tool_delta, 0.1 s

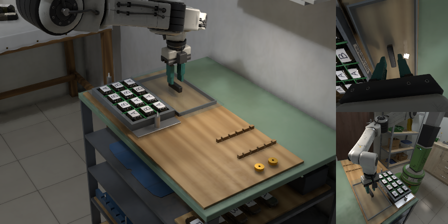R 34 801 1555, 0 100 0, 83 0 55, 32. Base. Camera 871, 0 52 86, 100 -1 0

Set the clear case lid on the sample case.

R501500515500500500500 B500500500
